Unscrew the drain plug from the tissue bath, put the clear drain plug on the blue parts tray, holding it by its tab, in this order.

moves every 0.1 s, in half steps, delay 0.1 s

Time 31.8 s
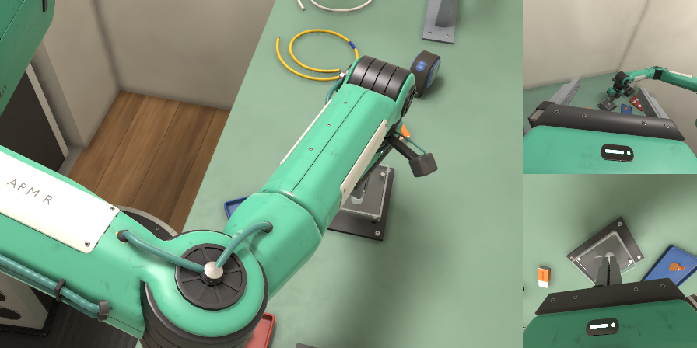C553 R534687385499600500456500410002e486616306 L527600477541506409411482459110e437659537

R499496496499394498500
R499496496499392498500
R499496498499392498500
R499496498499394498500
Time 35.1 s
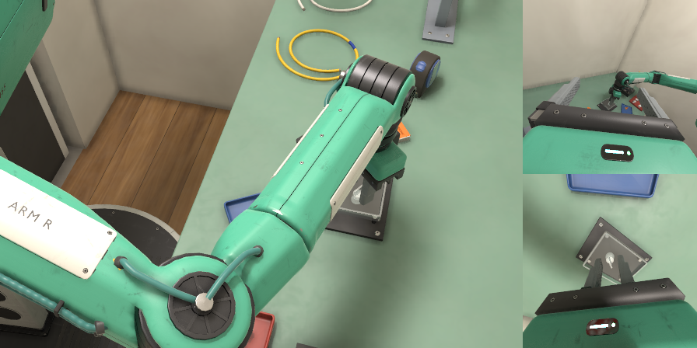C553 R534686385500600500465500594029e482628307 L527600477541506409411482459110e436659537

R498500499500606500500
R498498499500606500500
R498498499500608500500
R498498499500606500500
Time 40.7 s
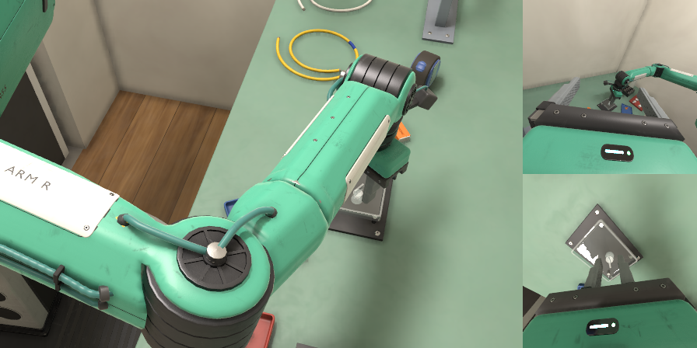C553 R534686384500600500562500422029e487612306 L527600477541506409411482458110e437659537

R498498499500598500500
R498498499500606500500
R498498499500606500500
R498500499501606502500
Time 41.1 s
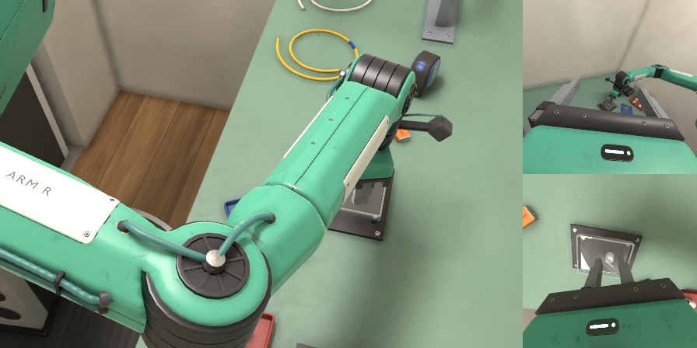C553 R534686384500600500489500401029e486614306 L527600477541506409411482459110e437659537

R498498499501608502500
R498498499500610500500
R498498499500606500500
R498498499502608499500
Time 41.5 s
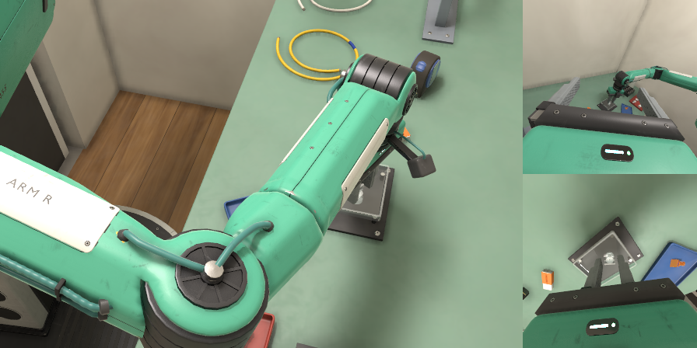C553 R534686385499600500420499440029e485617306 L527600477541506409411482459110e437659537

R498498499500606500500
R498498499500606500500e493526504
R498500499500608500500
R498500499500608500500
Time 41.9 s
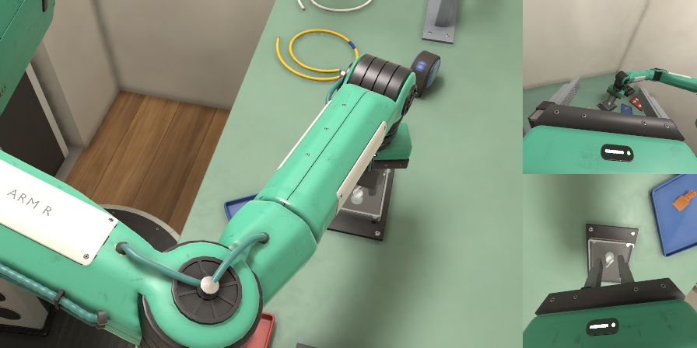C553 R534686384500600500402499518029e484622306 L527600477541506409411482459110e436659537

R498498499500608500500
R498498499500608500500
R498498499500608500500
R498498499500606500500
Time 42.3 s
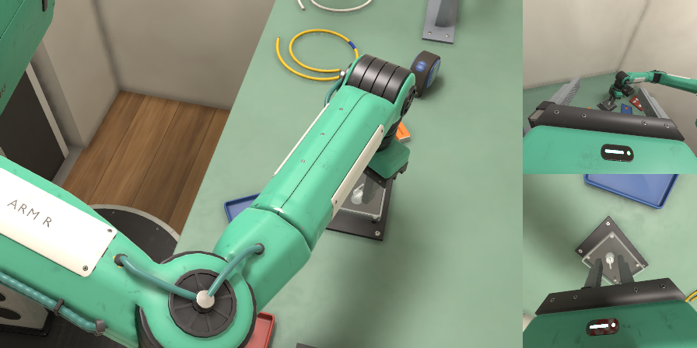C553 R534686385500600500446500584029e482626307 L527600477541506409411482459110e436659537

R498498499500608500500
R498500499500606500500
R498500499500606500500
R498498499500608500500
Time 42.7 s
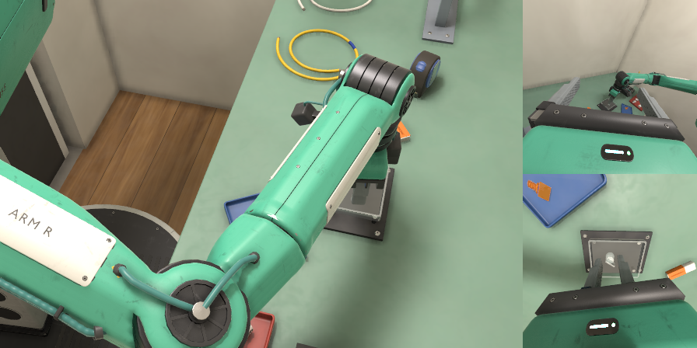C553 R534686385500600500525500597029e481631308 L527600477541506409411482459110e436659537

R498498499500608500500
R497500497500606500500
R499498498500606500500
R498498499500608500500
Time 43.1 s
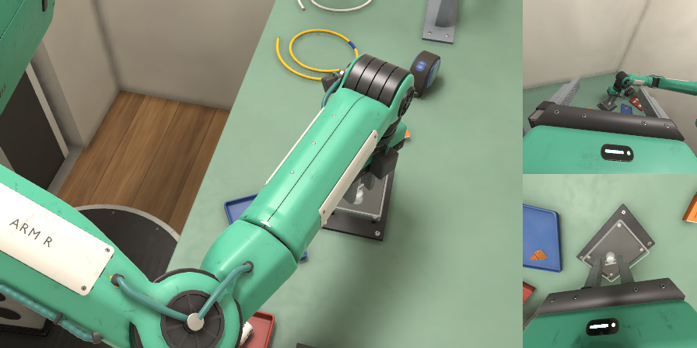C553 R534686384500600500588500548029e479637309 L527600477541506409411482459110e436659537

R498498499500608500500
R498500499500606500500
R498500499501584502500
R498498499500540500500
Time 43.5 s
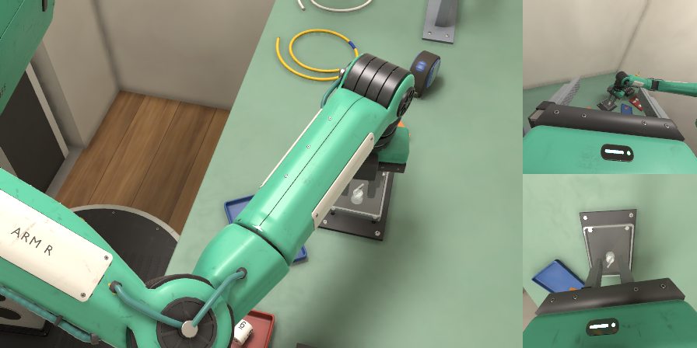C553 R534686384500600500596500472029e476643312 L527600477541506409411482459110e436659537

R498498499
hold
hold
R498498499500500500471
hold
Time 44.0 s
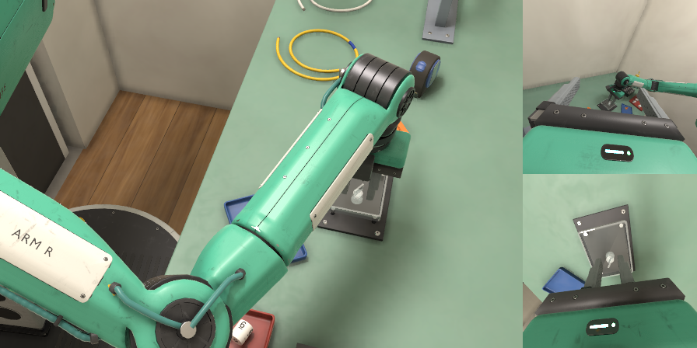C553 R534686384500600499596500471025e476643312 L527600477541506409411482459110e437659537

hold
hold
R498498499500474500500
R498498499500430500500
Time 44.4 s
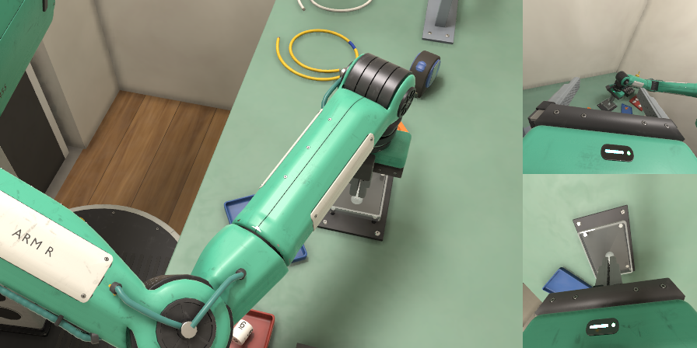C553 R534686384500600499596500473002e476642312 L527600477541506409411482458110e436659537

R498498499500402500500
R498498499500394500500
R496498499500392500500
R496498499499392498500
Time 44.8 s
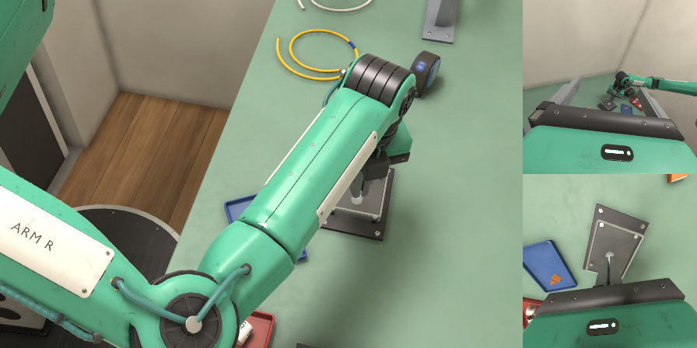C553 R534686384500600500590500544002e479636309 L527600477541506409411482458110e436659537

R496498499500392500500
R496498499500392500500
R496498499500392500500
R495498497500392500500
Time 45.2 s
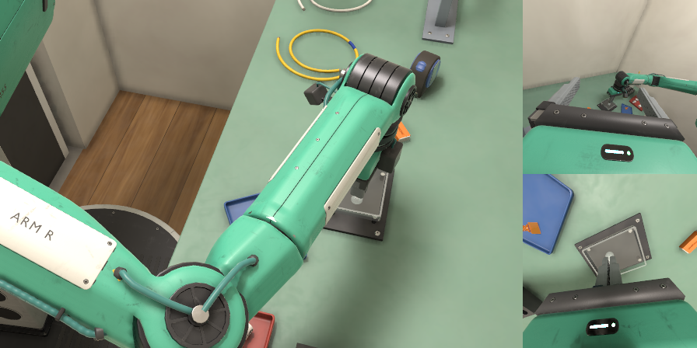C553 R534686385500600500529500596002e481630308 L527600477541506409411482458110e436659537

R495498497500392500500
R495496497500394500500
R495496497500394500500
R495496497500392500500
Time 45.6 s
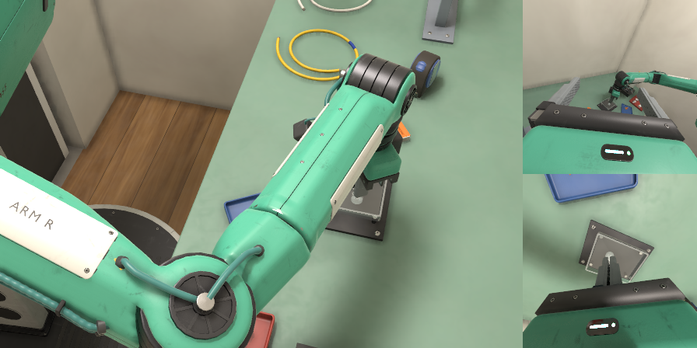C553 R534686385500600500449500586002e483625307 L527600477541506409411482458110e436659537

R495496497500392500500
R497496497500392500500
R497496497500392500500
R497496497500392500500
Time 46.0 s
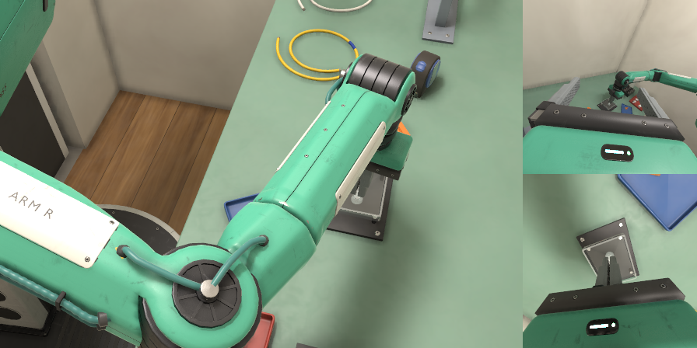C553 R534686385500600500402500521002e484621306 L527600477541506409411482459110e436659537

R497496497499394498500
R497496497499394498500
R497496497500392500500
R497496497500392500500
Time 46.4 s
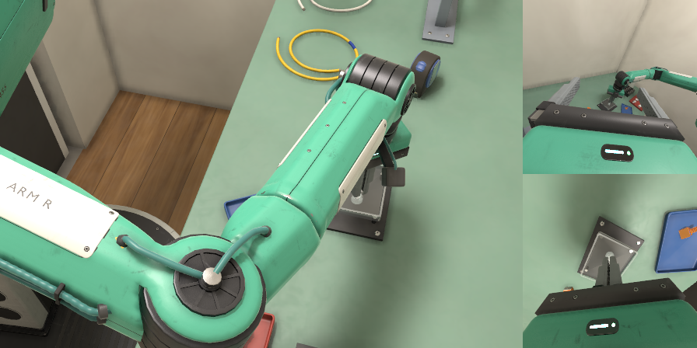C553 R534686385500600500418500443002e485617306 L527600477541506409411482459110e436659537

R499496496499392498500
R499496496499394498500
R499496496499392498500
R499496496499392498500
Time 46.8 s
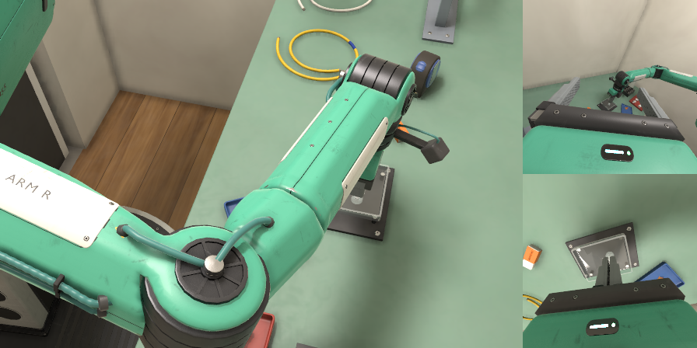C553 R534686385499600500497500400002e486614306 L527600477541506409411482458110e436659537

R499496498499394498500
R499496498499394498500
R499496498499418498500
R499496498499460498500
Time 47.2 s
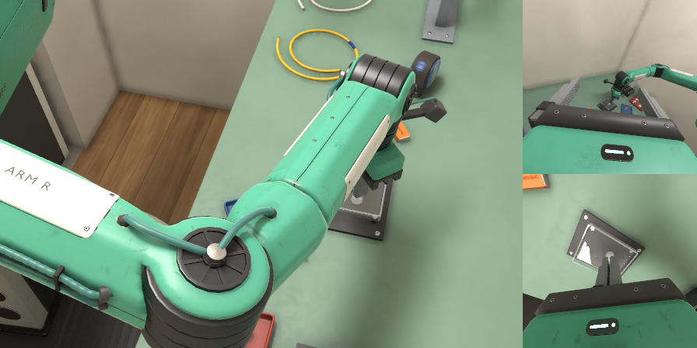C553 R534686384499600500561500421002e487611306 L527600477541506409411482459110e437659537

hold
hold
R498496499500500500527
hold
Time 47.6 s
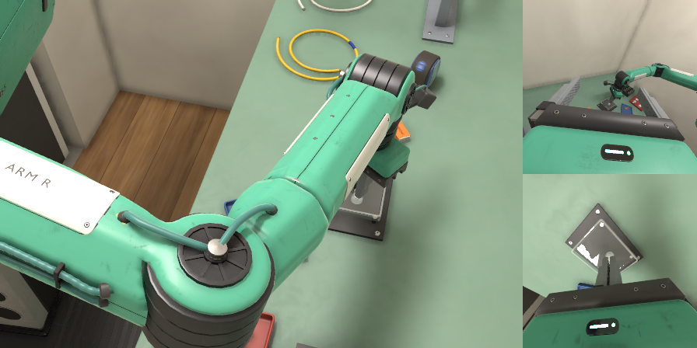C553 R534686384499600499568500427002e487611306 L527600477541506409411482458110e436659537

hold
hold
R498500499500508500500
R498500499500546500500
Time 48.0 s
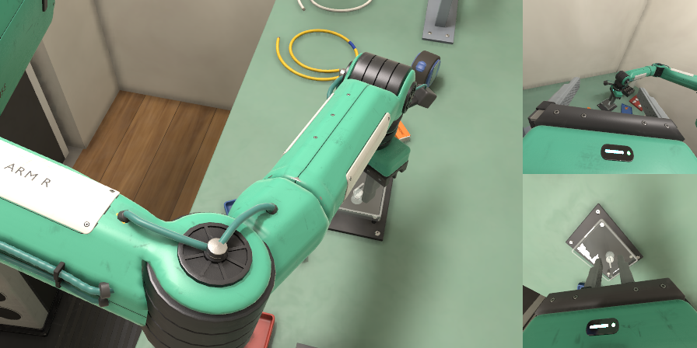C553 R534686384499600499568500427029e487611307 L527600477541506409411482458110e436659537

R498498499502586499500
R498498499502604499500
R499498498500608500500
R498498499500608500500
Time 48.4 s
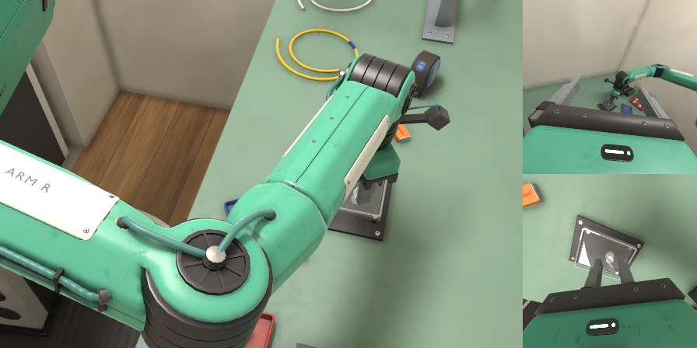C553 R534686384500600500510500401029e486613306 L527600477541506409411482459110e436659537

R498498499500608500500
R498498499501608502500
R498498499502606501500
R498500499500608500500e494524502
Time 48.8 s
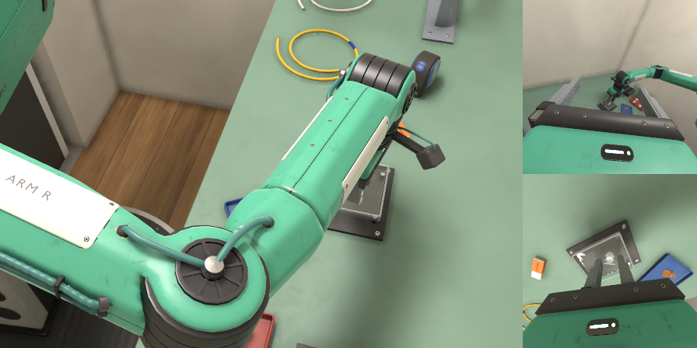C553 R534686385499600500434499425029e485616306 L527600477541506409411482459110e436659537

R498500499500606500500
R498498499500608500500
R498498499500608500500
R498498499500606500500
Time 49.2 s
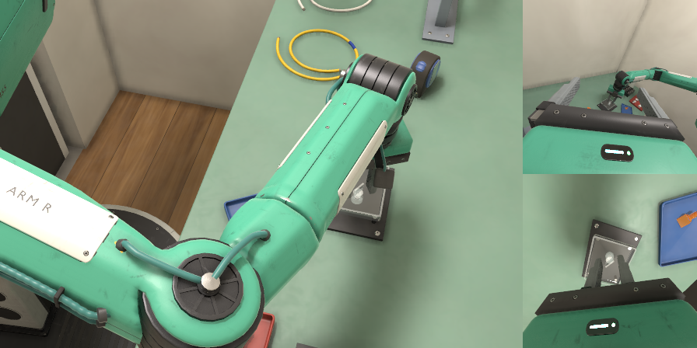C553 R534686384499600500400499497029e484621306 L527600477541506409411482459110e437659537

R498498499500608500500
R498498499500608500500
R498498499500608500500
R498498499500606500500
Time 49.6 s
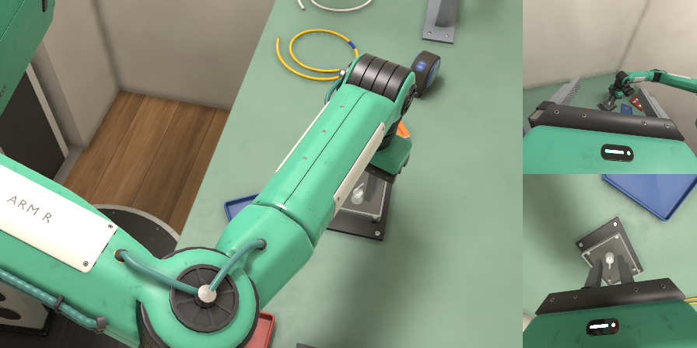C553 R534686384500600500430500571029e483625306 L527600477541506409411482459110e437659537

R498500499500608500500
R499498498500608500500
R498500499500608500500
R498498499500608500500
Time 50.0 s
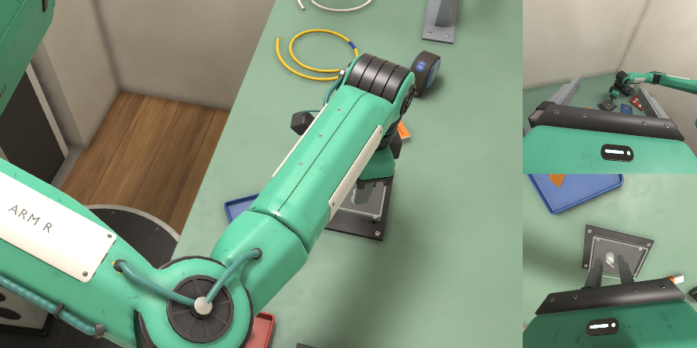C553 R534686385500600500505500600029e481630307 L527600477541506409411482459110e437659537

R498498499500606500500
R498498499500608500500
R498500499500606500500
R498500499500606500500
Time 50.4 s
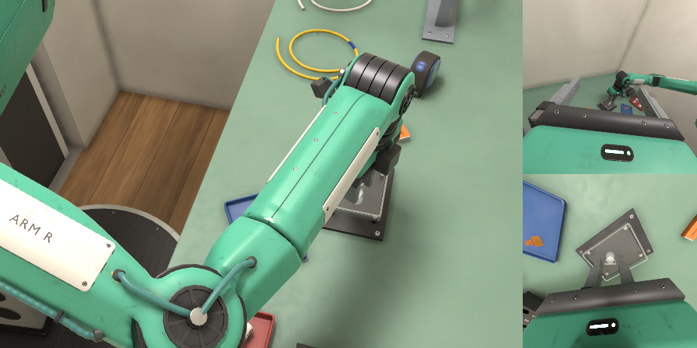C553 R534686385500600500576500565029e479635309 L527600477541506409411482459110e437659537

R498500499500608500500e488534516
R498498499500606500500
R498498499500600500500
R499498496500562500500
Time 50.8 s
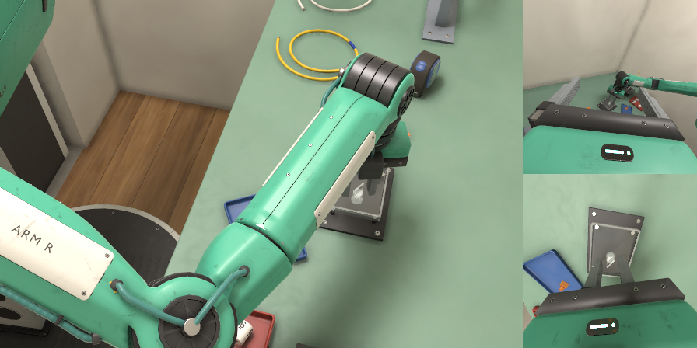C553 R534686385500600500599500489029e477642311 L527600477541506409411482459110e437659537

hold
R498498499500502500500
hold
R498498499500500500471
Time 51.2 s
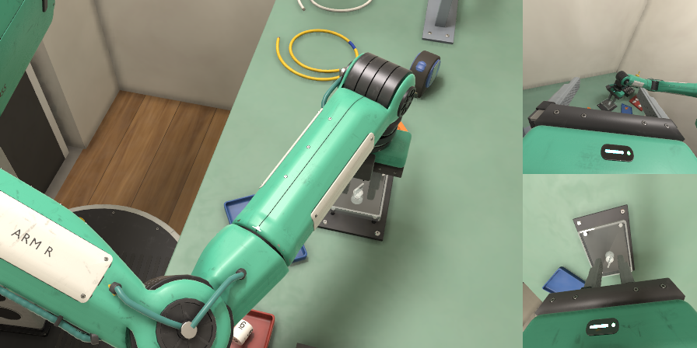C553 R534686384500600499596500471029e476643312 L527600477541506409411482459110e437659537

R498498499
hold
hold
R498498499500492500500
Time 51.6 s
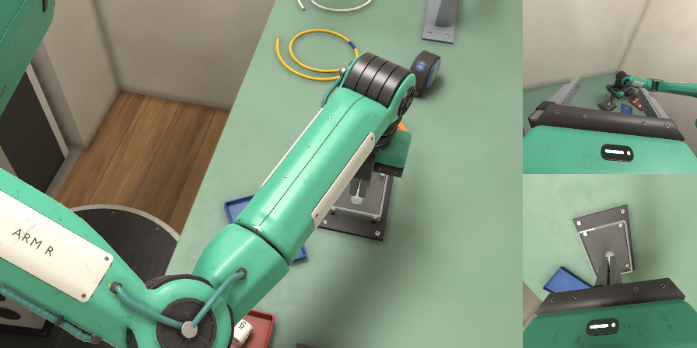C553 R534686384500600499596500471002e476643312 L527600477541506409411482458110e437659537

R498498499500454500500
R498498499500414500500
R498498501500396500500
R496498499500394500500
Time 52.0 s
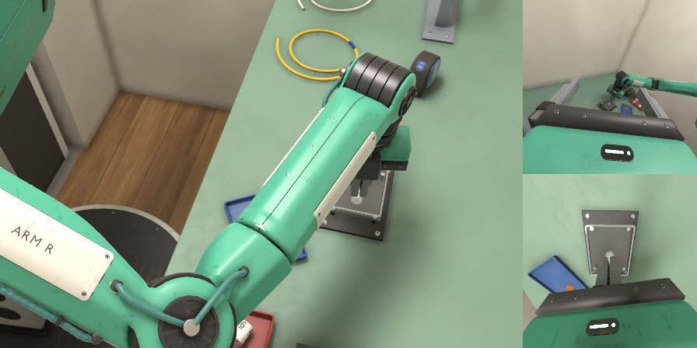C553 R534686384500600500599500515002e478638310 L527600477541506409411482458110e437659537

R496498499500394500500
R496498499500392500500
R496498499500392500500
R496498499500392500500
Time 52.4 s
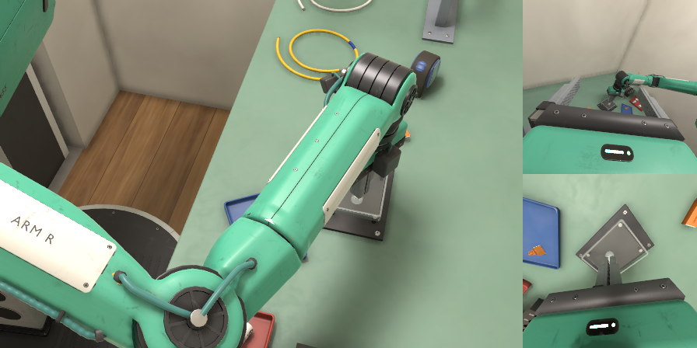C553 R534686384500600500556500583002e481632308 L527600477541506409411482458110e437659537

R494498500500392500500
R494498500502392499500
R493498498502392499500
R495498497499392498500
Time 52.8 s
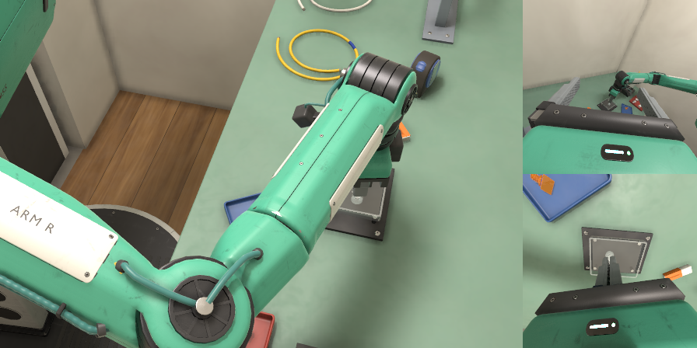C553 R534686385500600500478500597002e482627307 L527600477541506409411482458110e437659537

R495498497499394498500
R495498497500392500500
R495498495500392500500
R495496495500392500500
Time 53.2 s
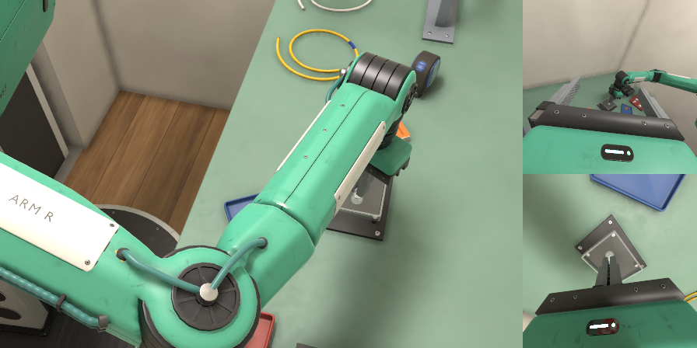C553 R534686385500600500413500550002e484622306 L527600477541506409411482459110e437659537

R496496495500394500500
R496496495500394500500
R496496495499392498500
R496496495499392498500
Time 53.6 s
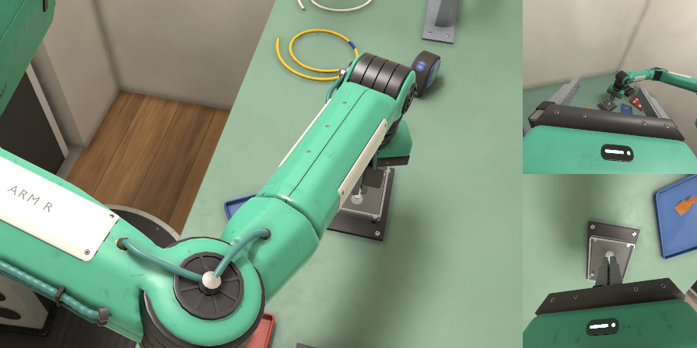C553 R534686385500600500408500461002e485618306 L527600477541506409411482459110e437659537

R498496494500392500500
R499496496500392500500
R499496496499394498500
R499496496499394498500
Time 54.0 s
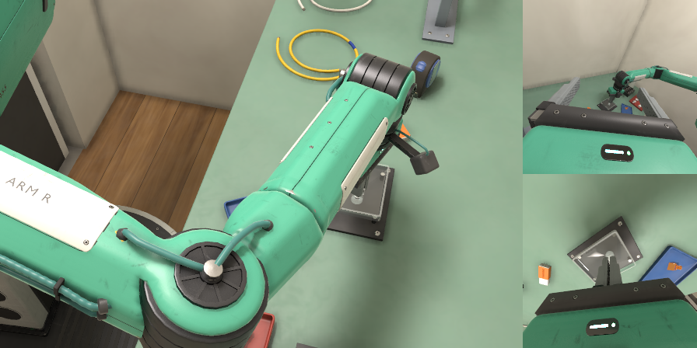C553 R534686385499600501457500410002e486615306 L527600477541506409411482459110e437659537

R499496496499392498500
R499496498499392498500
R499496498499392498500
R499496498499400498500
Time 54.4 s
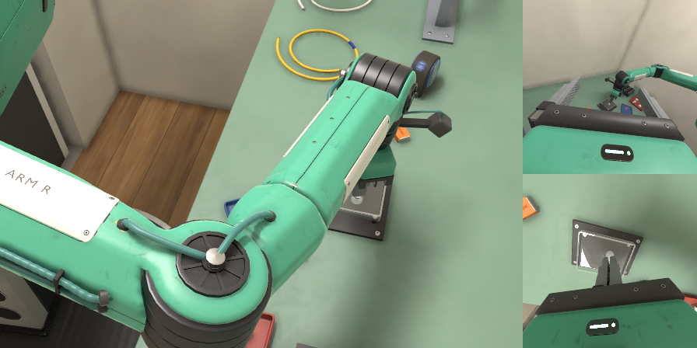C553 R534686384499600500537500407002e487612306 L527600477541506409411482458110e437659537

R499496498499438498500
hold
R500496500501498498500
hold
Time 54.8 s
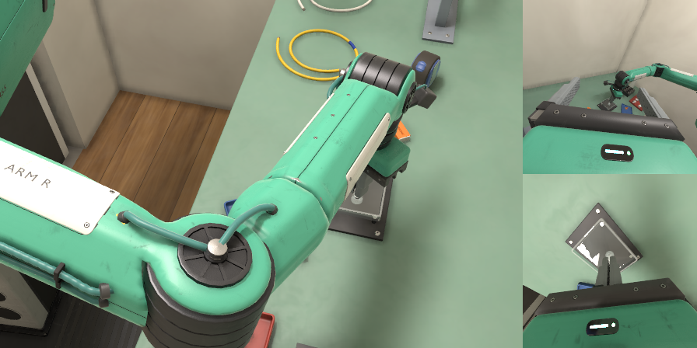C553 R534686384499600499569500427002e487611306 L527600477541506409411482458110e437659537

R500496500502500499527
hold
hold
hold
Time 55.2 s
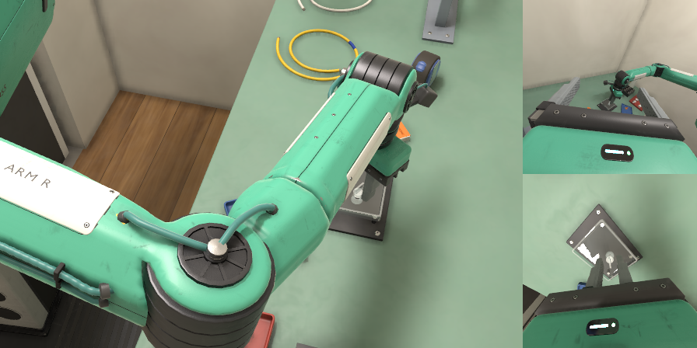C553 R534685385499600500569500427029e487611306 L527600477541506409411482458110e437659537

R497500497499508498500
R497500497500544500500
R498498499500582500500
R498498499500600500500
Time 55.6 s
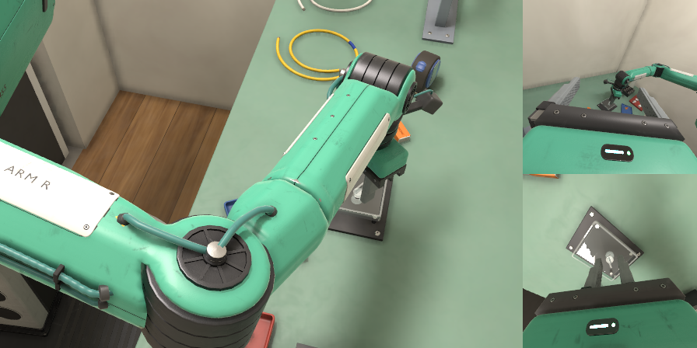C553 R534686384500600499542500409029e487612306 L527600477541506409411482459110e437659537

R498498499500602500500
R498498499500604500500
R498498499502604499500
R498498499502602499500
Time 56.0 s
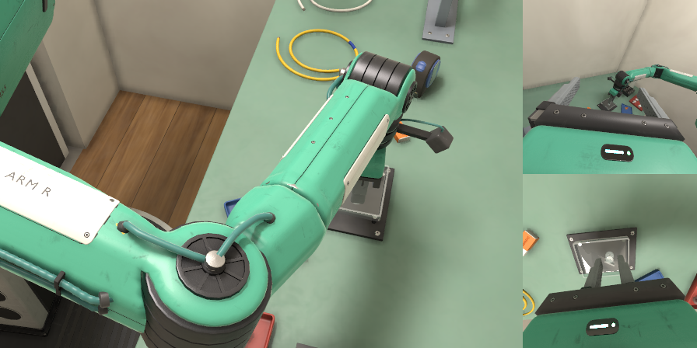C553 R534685385500600500465500406029e486615306 L527600477541506409411482459110e437659537

R499498498500602500500
R498498501501602502500
R498500501502602501500
R498500499500602500500
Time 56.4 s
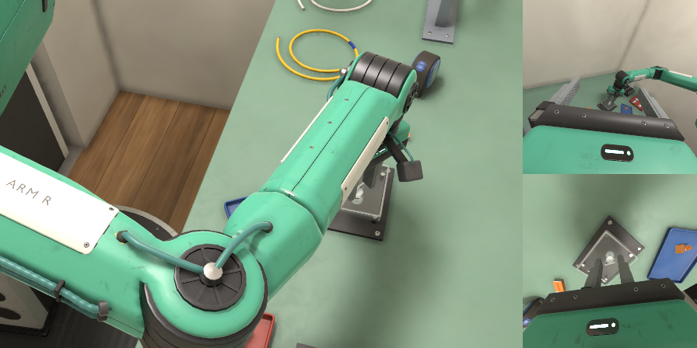C553 R534686385499600500409499458029e485618306 L527600477541506409411482459110e437659537

R499498498500602500500
R498498499500602500500
R498498499500602500500
R498498499500602500500
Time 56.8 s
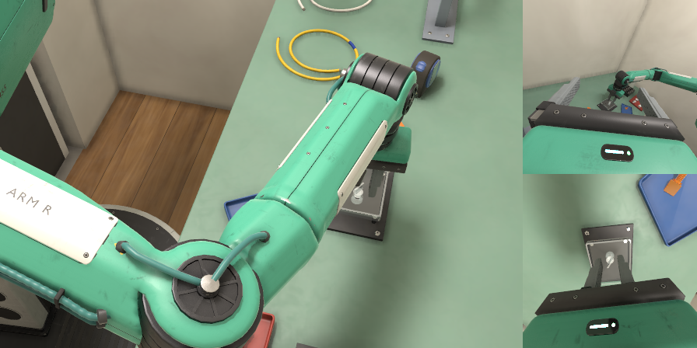C553 R534685385500600500406500535029e484621306 L527600477541506409411482459110e437659537

R498498499500596500500
R498498499500558500500
R498498499500520500500
hold
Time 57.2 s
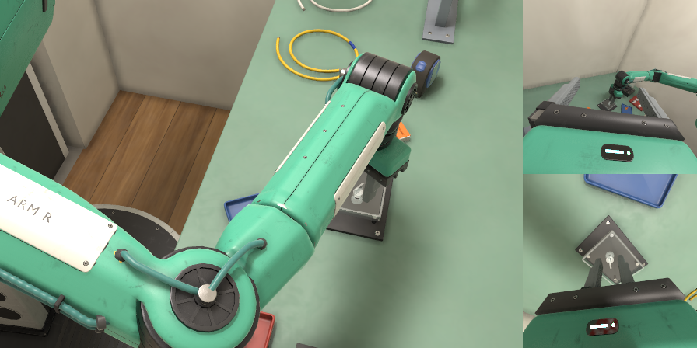C553 R534685385500600500432500573029e483623306 L527600477541506409411482459110e437659537

hold
R498498499500500500471
hold
hold
hold
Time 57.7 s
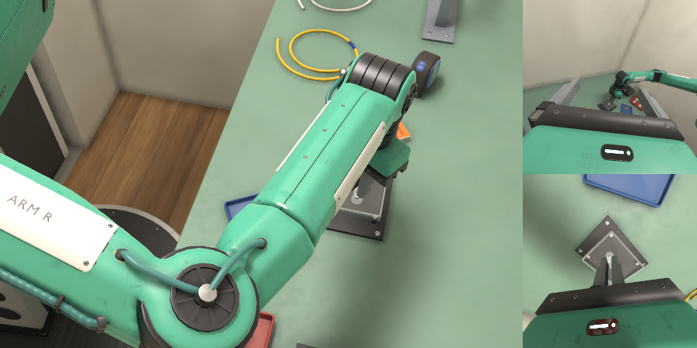C553 R534685385500600500432500573002e483623306 L527600477541506409411482459110e437659537

R499498498499476498500
R499498498499434498500
R499496498500406500500
R499496498502398499500
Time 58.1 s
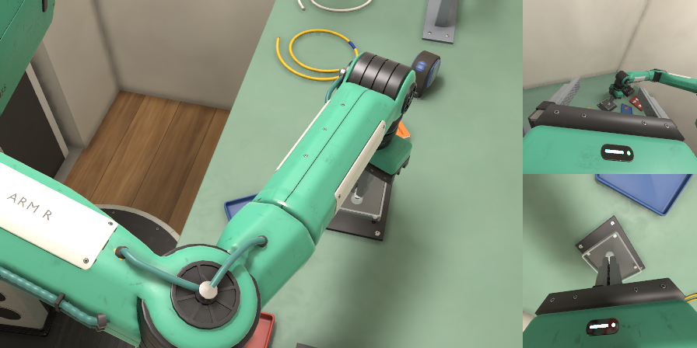C553 R534685385500600500411500547002e484621306 L527600477541506409411482458110e437659537

R498496499501396498500
R499494498501396498500
R499494498502396499500
R499494498500398500500
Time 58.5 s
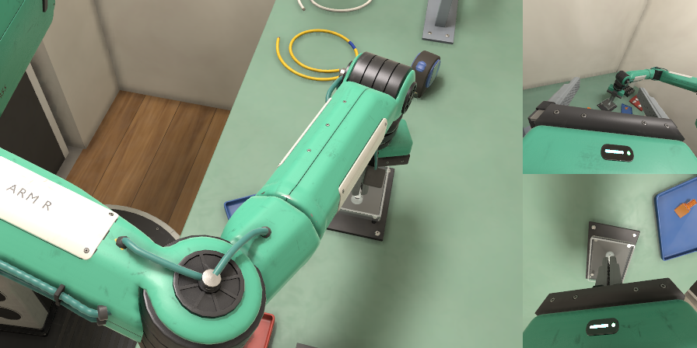C553 R534685385500600500405500470002e485617306 L527600477541506409411482458110e437659537

R499492498500396500500
R499492498499396498500
R499492498501420498500
R498496499500462500500
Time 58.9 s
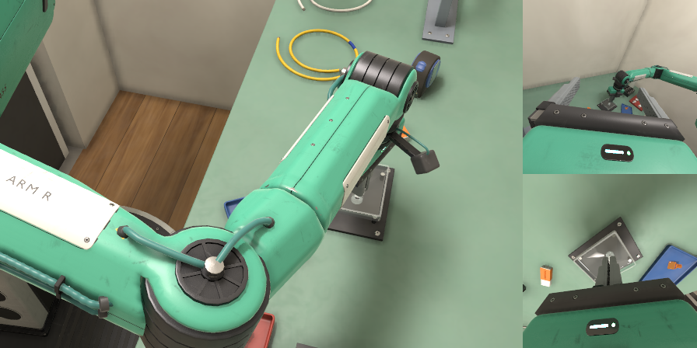C553 R534685385500600500453500412002e486614306 L527600477541506409411482459110e437659537

hold
hold
hold
R495482497
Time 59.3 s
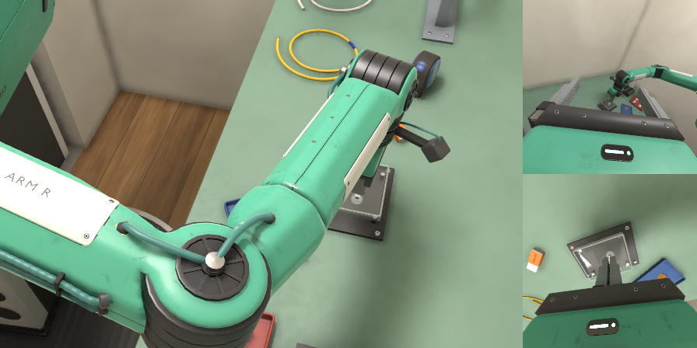C553 R534685385499600500461499408002e486614306 L527600477541506409411482458110e437659537

R491466496501502498500
R477454494504510493500
R460452491505516488500
R446462486506520484500
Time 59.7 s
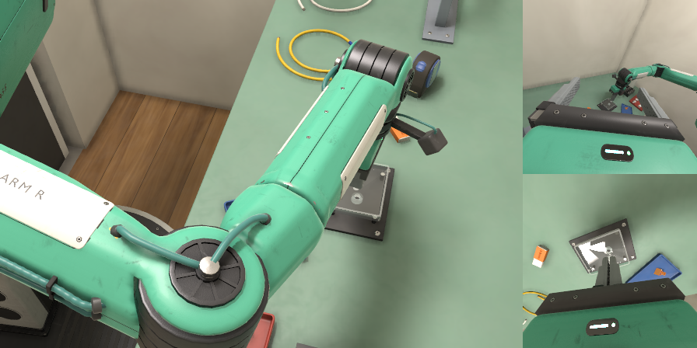C553 R531677384503600501456503410002e484610300 L527600477541506409411482459110e437659537

R437476485509524481500
R439488482509526481500
R441496483512526482500
R442504485512524482500
